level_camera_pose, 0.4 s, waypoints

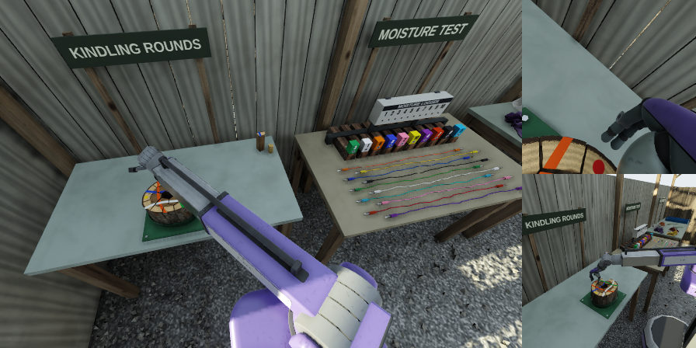R -418 736 598, 3 99 -10, -22 10 97, 45, tips 16 17 122, 23 77 123, 7 77 123, -9 31 78, -18 32 70. Base. Head -12 50. Camera 874, 0 77 64, 100 0 0
R395684400503599490478510597045t500500500i500500500m500500500r500500500l500500500 B500500500 E500500

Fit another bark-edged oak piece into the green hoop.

R397684397503600491478509597046t498498500i501500500m500501500l501500500 E499499
